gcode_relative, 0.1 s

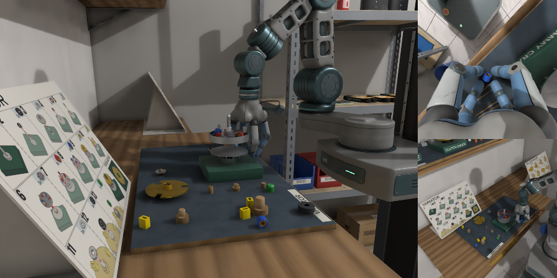R 368 -123 894, 0 0 -100, 100 -6 0, 29, tips 0 -24 157, 24 0 158, 0 24 158, -24 0 158. Base. Camera 693 725 1154, -23 -94 -24, -97 24 -2

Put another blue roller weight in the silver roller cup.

G91 G1 X0.0 Y0.0 Z0.0 A0.0 B0.0 C0.0 S18.3
